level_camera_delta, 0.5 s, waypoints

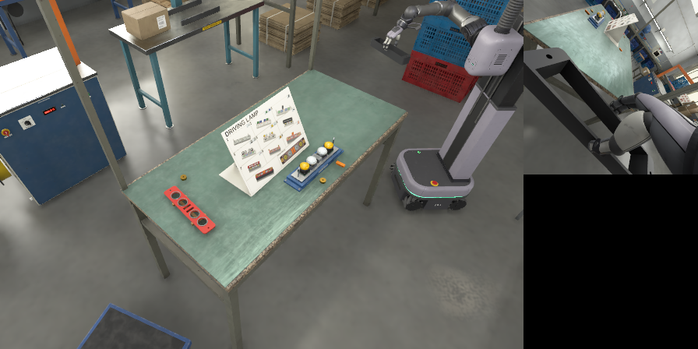R 754 948 1881, 0 100 0, -89 0 -45, 52, tips 13 6 105, 20 70 105, 6 71 106, -9 36 47. Base. Camera 1915, 1 74 68, 100 -1 0

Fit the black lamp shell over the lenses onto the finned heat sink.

R500500500500500500486t503530494i499485498m500486497r500500500 B464537500
